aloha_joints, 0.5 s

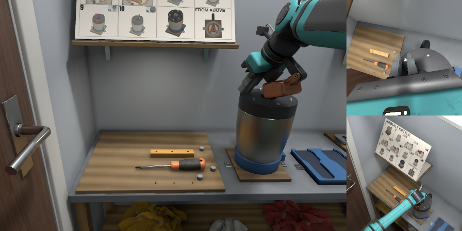R joints -10 -25 119 21 58 140, 486 148 242, 42 39 -82, 68 -73 0, 15. Base. Camera -226 185 451, 89 22 -41, 25 -97 3
[-0.181, -0.442, 2.078, 0.373, 1.005, 2.446, 0.14, 0.000, 0.000, 0.000]

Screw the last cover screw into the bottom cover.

[-0.052, -0.247, 1.939, 0.604, 1.543, 1.403, 0.14, 0.000, 0.000, 0.000]
